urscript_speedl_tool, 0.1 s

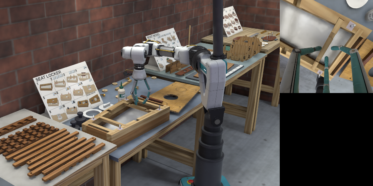R 5 855 1979, 0 100 -4, 61 3 79, 40, tips 0 -26 199, 23 13 200, -22 13 200. Base. Camera 971, 0 37 93, 100 -1 0

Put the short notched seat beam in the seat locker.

speedl(in_tool([0.162, 0.113, -0.185, 0.02, 0.02, 0.87]), a=5)
rq_move(192)
set_thumb([0.000, -0.016, -0.004])
set_index([0.012, 0.002, 0.000])
set_middle([-0.011, 0.009, 0.000])
set_base([0.000, 0.000, 0.00])
